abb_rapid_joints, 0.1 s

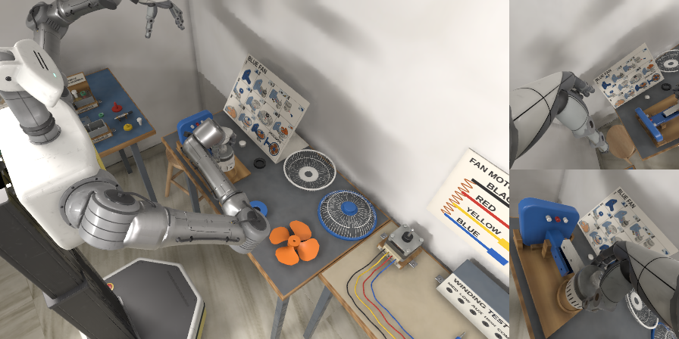R joints 49 23 -67 115 24 -81 56, 543 80 956, 0 0 -100, 82 57 0, 69, tips 12 8 134, 26 93 135, 7 95 135, -11 90 131. L joints 45 87 -8 130 84 -93 53, 529 385 1314, 0 0 -100, -100 0 0, 104, tips 9 10 133, 25 -112 135, 7 -113 135, -11 -113 131. Torso joints 812. Base. Camera 103 -728 1959, 38 51 -77, 81 -58 1
T_ROB_R: MoveAbsJ [48.6,22.9,-66.6,115.0,24.4,-80.9,55.5], vmax, fine, tool0;
T_ROB_R: g_MoveTo 69.4;
T_ROB_R: Set_thumb [11.7,8.3,133.8];
T_ROB_R: Set_index [26.1,92.6,135.5];
T_ROB_R: Set_middle [6.5,95.3,135.4];
T_ROB_R: Set_ring [-11.3,89.9,131.2];
T_ROB_L: MoveAbsJ [44.8,87.3,-7.7,129.8,84.4,-92.8,52.5], vmax, fine, tool0;
T_ROB_L: g_MoveTo 103.7;
T_ROB_L: Set_thumb [8.8,9.9,133.1];
T_ROB_L: Set_index [24.9,-112.5,134.8];
T_ROB_L: Set_middle [6.5,-112.6,135.3];
T_ROB_L: Set_ring [-11.4,-113.3,131.3];
Set_torso [812.4];
Set_base [0.0,0.0,0.0];

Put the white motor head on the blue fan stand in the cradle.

T_ROB_R: MoveAbsJ [48.7,22.9,-66.6,115.0,24.4,-80.9,55.5], vmax, fine, tool0;
T_ROB_R: g_MoveTo 54.7;
T_ROB_R: Set_thumb [14.7,49.3,125.8];
T_ROB_R: Set_index [23.1,68.6,132.5];
T_ROB_R: Set_middle [6.5,82.3,133.4];
T_ROB_R: Set_ring [-10.9,83.7,130.4];
T_ROB_L: MoveAbsJ [44.8,87.3,-7.7,129.9,84.4,-92.8,52.6], vmax, fine, tool0;
Set_base [0.0,0.2,0.0];
